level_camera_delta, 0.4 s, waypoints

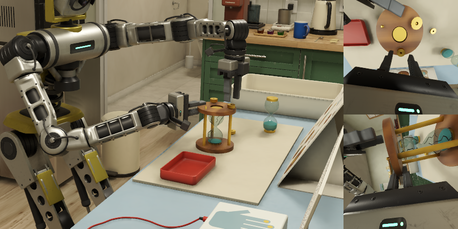R 111 512 1775, 79 0 62, 0 100 0, 12. L 203 465 1737, -1 100 0, 63 1 77, 40. Base. Camera 1451, 1 29 96, 100 -3 0

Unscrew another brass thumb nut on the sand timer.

R500499500500500500488 L502515500500505500494 B500500500
